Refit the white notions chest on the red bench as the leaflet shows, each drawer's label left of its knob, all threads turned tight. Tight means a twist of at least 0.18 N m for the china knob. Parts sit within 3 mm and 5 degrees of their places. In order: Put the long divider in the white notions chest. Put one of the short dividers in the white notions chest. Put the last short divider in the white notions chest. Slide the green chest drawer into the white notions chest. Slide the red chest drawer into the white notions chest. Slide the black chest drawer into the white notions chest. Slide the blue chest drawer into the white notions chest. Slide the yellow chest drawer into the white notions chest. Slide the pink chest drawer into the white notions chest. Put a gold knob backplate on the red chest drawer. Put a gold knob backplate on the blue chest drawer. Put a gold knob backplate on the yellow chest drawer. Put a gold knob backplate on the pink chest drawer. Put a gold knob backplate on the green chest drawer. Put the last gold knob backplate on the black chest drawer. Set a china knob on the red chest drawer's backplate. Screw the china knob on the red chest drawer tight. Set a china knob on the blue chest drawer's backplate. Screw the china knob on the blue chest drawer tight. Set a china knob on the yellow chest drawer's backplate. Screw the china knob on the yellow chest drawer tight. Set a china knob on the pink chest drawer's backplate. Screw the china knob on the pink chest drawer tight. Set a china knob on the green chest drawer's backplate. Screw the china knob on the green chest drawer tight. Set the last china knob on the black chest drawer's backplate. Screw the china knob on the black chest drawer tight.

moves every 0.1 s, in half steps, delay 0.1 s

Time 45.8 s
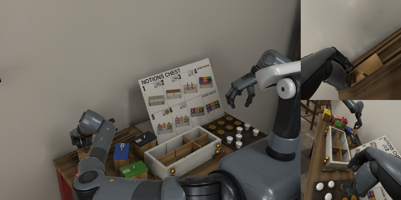C530 R591683554500600500400500495043t517517624i526577625m506577624r487540567e672660495 L430718525501600500564500423000t517462623i524446624m506446624r487460561e457668415

L500496500
L500474500r500499498
L500446500
L500424498
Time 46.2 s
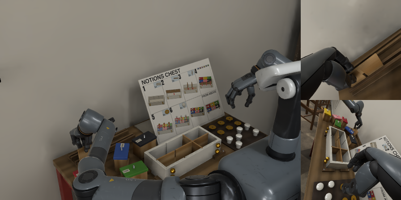C530 R591683554500600500400500495043t517517624i526577625m506577624r487540567e672660495 L430716525501600500564500423000t517462623i524445624m506446624r487460559e457667415

L502412500t504475489r500499499e494462500
L506408500500502500500e494458504
L518416501500508500500e494460500
L538446499500520500500e494478492
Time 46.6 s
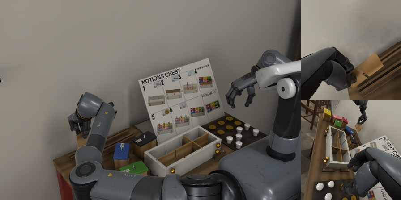C530 R591683554500600500400500495043t517517624i526577625m506577624r487540567e672660495 L431698525501600501563500423000t517462623i524445624m506446624r487458557e455659415

L560480500500532500500
L568496498500538500500
L568500498500538500500
L568500500502538498500
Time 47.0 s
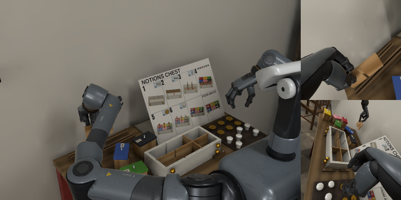C530 R591683554500600500400500495043t517517624i526577625m506577624r487540567e672660495 L442691525500600501546500411000t517462623i524445624m506446624r487458557e454657412

L568500500502538498500
L568502500500538498500
L568500500500538500500
L568500500502536500500
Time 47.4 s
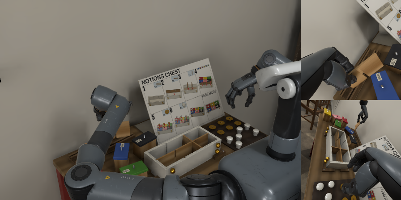C530 R591683554500600500400500495043t517517624i526577625m506577624r487540567e672660495 L458691525501600501518501402000t517462623i524445624m506446624r487458557e454658411

L568500500502536498500
L570500500500538498500e502496506
L570500500500538498500
L568500500502538500500
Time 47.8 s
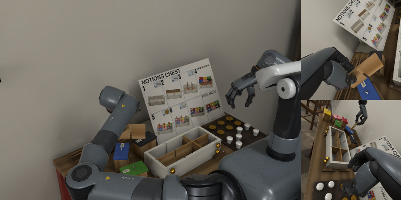C530 R591683554500600500400500495043t517517624i526577625m506577624r487540567e672660495 L473691525502600502489502401000t517462623i524445624m506446624r487458557e454658412

L568500500502538500500
L568500498500538498500
L570498500500536498500
L568500500502536500500
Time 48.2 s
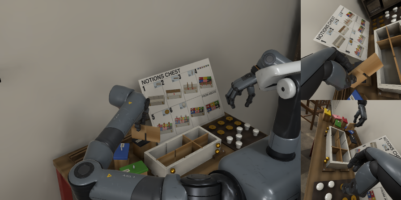C530 R591683554500600500400500495043t517517624i526577625m506577624r487540567e672660495 L488691524503600503461503408000t517462623i524445624m506446624r487458557e455659415

L568500500502538500500
L568500500500538498500
L568500500500538498500m500514492r500499499
L566500500502536500500
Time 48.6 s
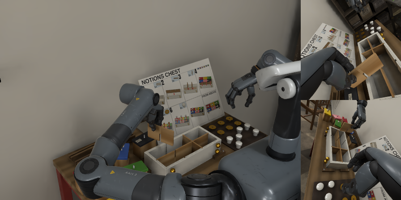C530 R591683554500600500400500495043t517517624i526577625m506577624r487540567e672660495 L503691524504600503437504423000t517462623i524445624m506446624r487458557e458661422

L562504500502534500500
L544522499500524500500
L524536499500512498500
L508528498500504498500
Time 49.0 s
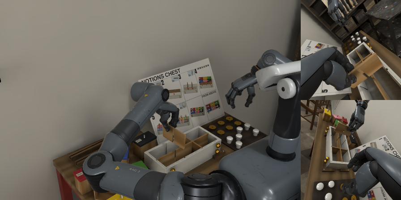C530 R591683554500600500400500495043t517517624i526577625m506577624r487540567e672660495 L516693524504600503420505440000t517462623i524445624m506446624r486457556e462663428

hold
L500500500500500500500
hold
hold
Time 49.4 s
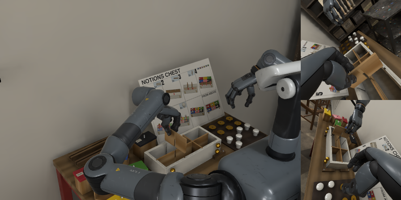C530 R591683554500600500400500495043t517517624i526577625m506577624r487540567e672660495 L517697524505600503419506442000t517462623i524445624m506446624r486457556e463665428

L500506500500502500500
L500514500500504500500
L502516498500504500500
L502514500500504500500e500498500
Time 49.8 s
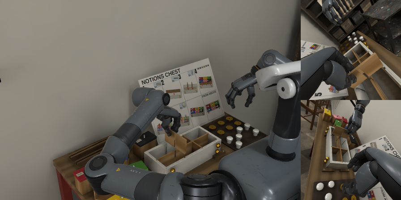C530 R591683554500600500400500495043t517517624i526577625m506577624r487540567e672660495 L517698524505600503418505443000t517462623i524445624m506446624r486457556e463666429

L502510500
L500506500
L500506500
L498508500
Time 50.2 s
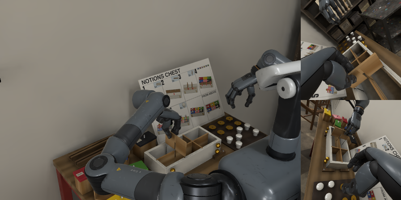C530 R591683554500600500400500495043t517517624i526577625m506577624r487540567e672660495 L518701524505600502417505445000t517462623i524445624m506446624r486457556e463666429

L500508500
L500508500
L500508498
L500506498t503476489i499515493
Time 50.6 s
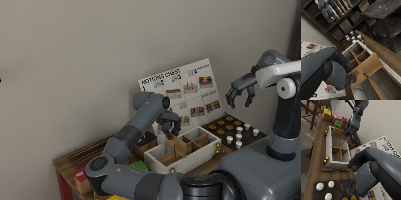C530 R591683554500600500400500495043t517517624i526577625m506577624r487540567e672660495 L518703524505600503417505445000t517462623i524445624m506446624r486457556e464667429

L500504500
hold
hold
hold
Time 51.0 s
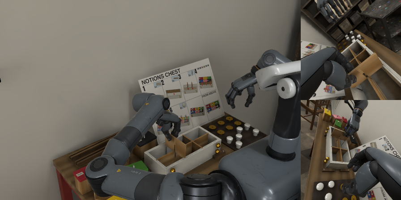C530 R591683554500600500400500495043t517517624i526577625m506577624r487540567e672660495 L518704524505600503417505445000t517462623i524446624m506447624r486457556e464667429

L500520498
L500540498
L498552500
L500554500
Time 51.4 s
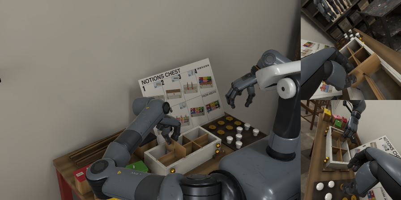C530 R591683554500600500400500495043t517517624i526577625m506577624r487540567e672660495 L518709524505600502417505445000t517462623i524446624m506447624r486457556e464669428

L500546498
L500534498
L500520500
hold
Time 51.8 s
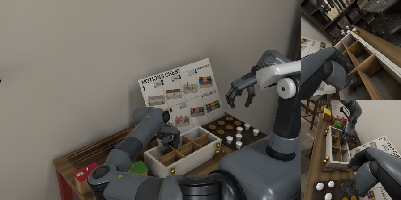C530 R591683554500600500400500495043t517517624i526577625m506577624r487540567e672660495 L518719524505600502417505445000t517462623i524446624m506447624r486457556e465674427

hold
Lt502481493i499511495m500510494
R500500500 L500498500t501494498i500504498m500504498
Lt500501500i500499500m500499500
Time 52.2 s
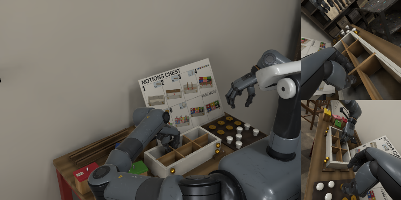C530 R591683554500600500400500495043t517517624i526577625m506577624r487540567e672660495 L518719524505600503417505445000t517462623i524445624m506447624r486457556e465674427

L500492500t500501500i500499500m500499500
L500474500t500501500i500498500m500498500
L498454498t500502500i500498500m500498500
L496434496500496500500t500505500i501494500m500493500r500501502
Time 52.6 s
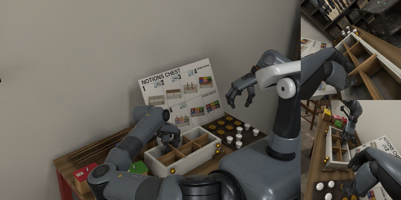C530 R591683554500600500400500495043t517517624i526577625m506577624r487540567e672660495 L518715524505600502417505445005t517465623i524443624m506444624r486457556e465673427

L490428490500486500500t500511500i501489500m500488500r500501505e480464487
L469448473498462502500t500516500i501484500m500484500r500501505
L447476452498440502500t500518500i502482500m500482500r500501505
R498498498 L438494442498430500500t500519500i502482500m500482500r500501505
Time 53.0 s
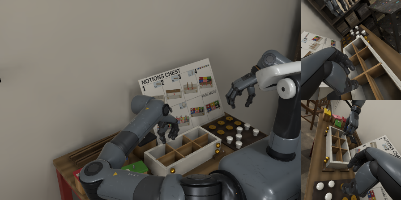C530 R591683554500600500400500495043t517517624i526577625m506577624r487540567e672661495 L513703520503600502430504429031t517477623i526429624m506430624r487458561e460666423

L440498442498428498500t500514500i501486500m500485500r500501505
L442500446498428500500
L442500448496428500500t500504500
L442502446496428500500
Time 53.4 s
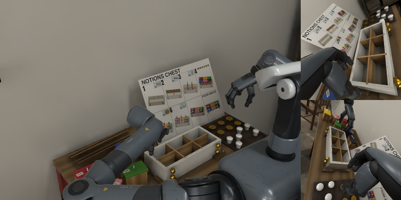C530 R591683554500600500400500495043t517517624i526577625m506577624r487540567e672661495 L499702508502600503477503403064t517493623i527413624m506413624r487459566e453665403

L442502446496430500500
L440500446496430500500
L444502450496434502500
L461516465496452502500
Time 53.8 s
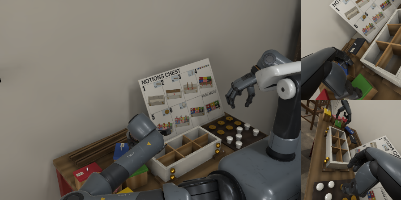C530 R591683554500600500400500495043t517517624i526577625m506577624r487540567e672661495 L485702496501600501530501405066t517495623i527412624m506412624r487459566e452663391

L477526481498472500500
L488522492498488500500
hold
hold
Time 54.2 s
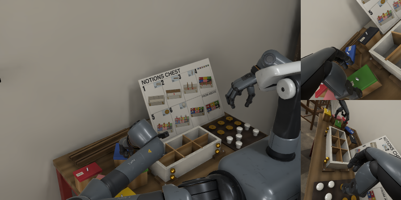C530 R591683554500600500400500495043t517517624i526577625m506577624r487540567e672661495 L481706492500600500547500412066t517495623i527412624m506412624r487459566e452664387

hold
L500522500
L500542500
L500548500
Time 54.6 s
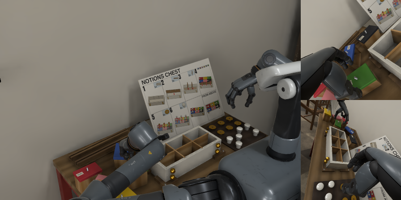C530 R591683554500600500400500495043t517517624i526577625m506577624r487540567e672661495 L481709492500600500547500412066t517495623i527412624m506412624r487459566e452665388

L500540500
L500522500
L500508500
hold
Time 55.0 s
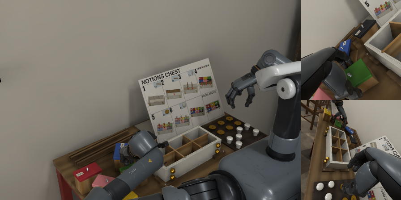C530 R591683554500600500400500495043t517517624i526577625m506577624r487540567e672661495 L481716492500600500547500412066t517495623i527412624m506412624r487459566e453669387

hold
Lt500495500i500504500m500503500
Lt500493500i499506500m500505500
Li499506500
Lt500495500i499506500m500505500
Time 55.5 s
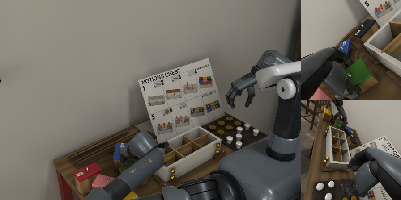C530 R591683554500600500400500495043t517517624i526577625m506577624r487540567e672661495 L481716492500600500547500412057t517490623i527417624m506415624r487459566e453669387

Lt500500501i500505500m500505500
Li500500501
Li500499500m500504500
Lt501495499i500501500m500499500
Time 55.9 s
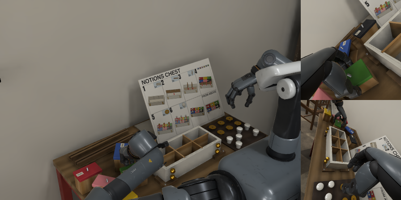C530 R591683554500600500400500495043t517517624i526577625m506577624r487540567e672661495 L481716492500600500547500412055t516491624i527419625m506420624r487459566e453669387

Lt501491499i500504499m500501500r500500497
Lt500492499
Li500505500m500504500r500500497
Lr500500497
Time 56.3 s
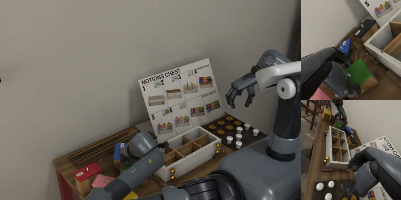C530 R591683554500600500400500495043t517517624i526577625m506577624r487540567e672661495 L481716492500600500547500412052t517488624i527419624m506419624r487459564e453669387

Lr500500497
Lr500500497
hold
L500496500t501493500i500503500r500499498
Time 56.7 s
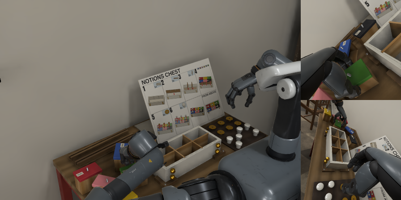C530 R591683554500600500400500495043t517517624i526577625m506577624r487540567e672661495 L481716492500600500547500412052t516489623i527420625m506420625r487459560e453669387

L500476500
L500450500e494470504
L500428500
L502414500
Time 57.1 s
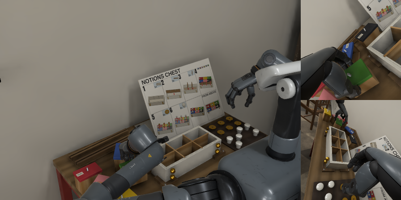C530 R591683554500600500400500495043t517517624i526577625m506577624r487540567e672660495 L481709492500600500547500412052t517489624i527420625m506420625r487458559e452666387

L504410502
L512414510
L537442535498496500500
L564474558496494500500
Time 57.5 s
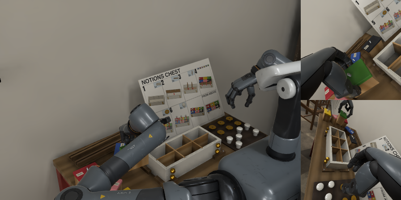C530 R591683554500600500400500495043t517517624i526577625m506577624r487540567e672660495 L483690494500600500548500412052t517489624i527420625m506420625r487458559e451659391

L578492570496494500500e522510621
L580498573496494500500e530504615
L580498571498496500500e539502607
L580500569498496500500
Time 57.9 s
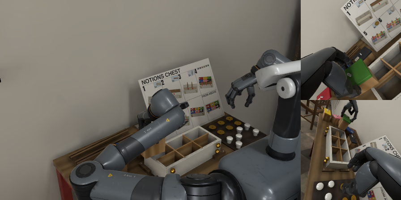C530 R591683554500600500400500495043t517517624i526577625m506577624r487540567e672660495 L500689509501600496552497414052t517489624i527420625m506420625r487458559e456661415

L578500568498494500500
L578500568498494500500
L580498571498494500500
L578498570498494500500e576480580
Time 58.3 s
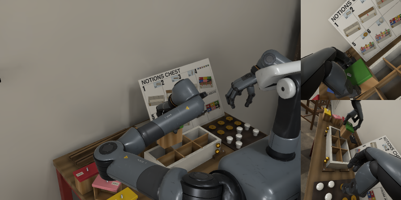C530 R591683554500600500400500495043t517517624i526577625m506577624r487540567e672660495 L518689524501600494555494417052t517489624i527420625m506420625r487458559e468661437

L578498568498496500500e580476573
L578500568498496500500e586478565
L576500568498494500500e592476557
L572500564498494498500e589464545
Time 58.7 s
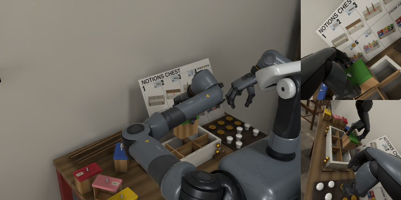C530 R591683554500600500400500495043t517517624i526577625m506577624r487540567e672660495 L535689539501600491558492419052t517489624i527420625m506420625r487458559e487656453

L553512548e567470532
L529522527
L510516512
L498504504502498500500
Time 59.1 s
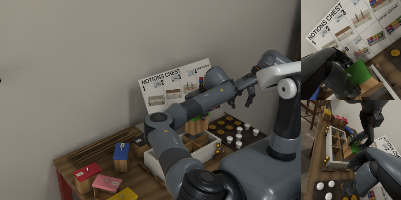C530 R591683554500600500400500495043t517517624i526577625m506577624r487540567e672661495 L546692547501599489560491421052t517489624i527420625m506420625r487458559e502651461

hold
L500500498500500500500
hold
L500506500
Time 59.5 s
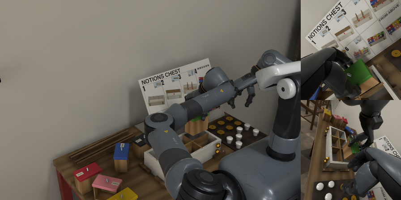C530 R591683554500600500400500495043t517517624i526577625m506577624r487540567e672660495 L546692548501599490561491421052t517489624i527420625m506420625r487458559e503651461

L500514500t499493500m500503499r500499499
L500516500502502502500
L500512500
L498510500
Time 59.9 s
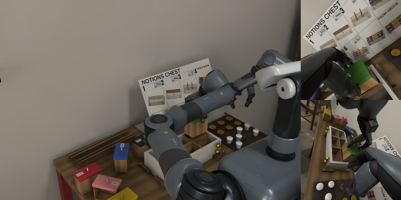C530 R591683554500600500400500495043t517517624i526577625m506577624r487540567e672661495 L546695548500600490560492420052t516489624i527420625m506420624r487458558e503653461

L500508500
L500506502
L500504504
L500502504
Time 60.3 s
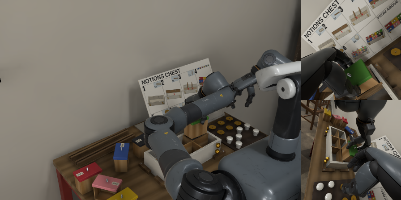C530 R591683554500600500400500495043t517517624i526577625m506577624r487540567e672661495 L545697548500600491560492420052t516488624i527420625m506420624r486457558e503654461

L502500504504500500500t502493499
L500502498508500500500
L500506492510500500500
L500506488510500502500
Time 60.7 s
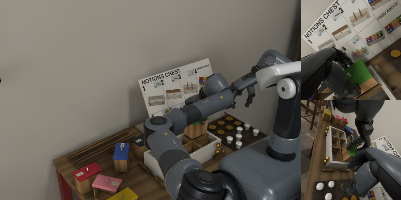C530 R591683554500600500400500495043t517517624i526577625m506577624r487540567e672661495 L546698548500600494560495420052t517488623i527420625m506420624r486457558e502654460

L500506488510500502500
hold
L500502498502500500500
hold
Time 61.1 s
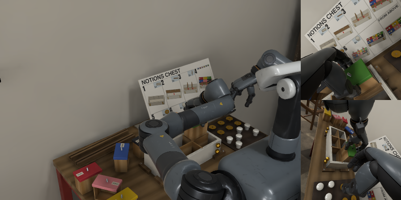C530 R591683554500600500400500495043t517517624i526577625m506577624r487540567e672661495 L546699547499600500560501420052t517488623i527420625m506420624r486457558e499656459

hold
L500516498
L500536498
L500548498e500516498
